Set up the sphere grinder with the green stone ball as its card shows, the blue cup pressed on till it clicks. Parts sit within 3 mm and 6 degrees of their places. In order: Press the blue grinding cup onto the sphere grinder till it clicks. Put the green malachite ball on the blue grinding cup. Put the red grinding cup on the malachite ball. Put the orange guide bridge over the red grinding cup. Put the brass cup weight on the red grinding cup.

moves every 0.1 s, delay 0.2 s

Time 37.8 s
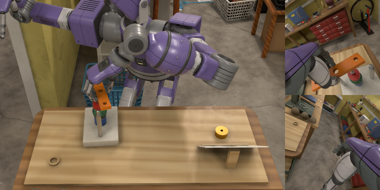C541 R382669538500600500466500406096t515488623i521606624m504606625r487607622e376683599 L468682464498600510597500524026t515473624i521431625m504431625r488432622e559668469

L494510512500507500500
L497506506500503500500
L499502502500501500500
hold
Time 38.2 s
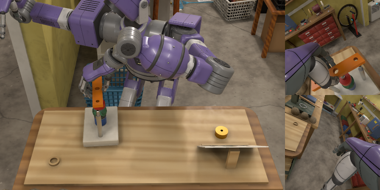C541 R382669538500600500466500406096t515488623i521606624m504606625r487607622e376683599 L465686471499599510600500508026t515473624i521431625m504431625r488432622e556671468

hold
L501506499501501501500
L502512499502502501500
L501514499501502500500
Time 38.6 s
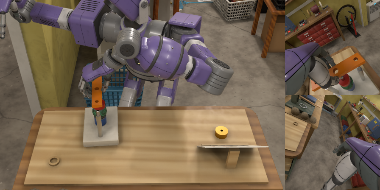C541 R382669538500600500466500406096t515488623i521606624m504606625r487607622e376683599 L465687472499599510600500506026t515473624i521431625m504431625r488432622e556671468

L500512500
L500510500500501500500
L500508500
L500508500
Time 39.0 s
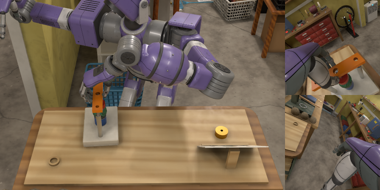C541 R382669538500600500466500406096t515488623i521606624m504606625r487607622e376683599 L465693472499599512600500504026t515473624i521431625m504431625r488432622e557674467

L500508500t500475491i499516495m501507498
L501509500
L500508500
L500506500
